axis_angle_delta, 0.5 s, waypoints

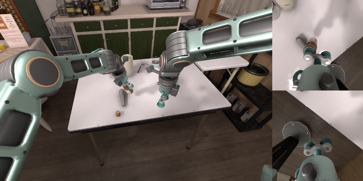R 484 -194 219, -2 2 -100, 77 -64 -2, 40. L 690 -66 153, 23 -34 -91, -76 -65 4, 0. Camera 132 -14 641, 71 -13 -69, -18 -98 0

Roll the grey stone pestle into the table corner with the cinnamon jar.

right position: 0.0 0.0 0.0; rotation: 0.86 0.27 -0.44 0.3
left position: 0.7 -0.7 -0.1; rotation: -0.66 0.37 -0.65 2.8
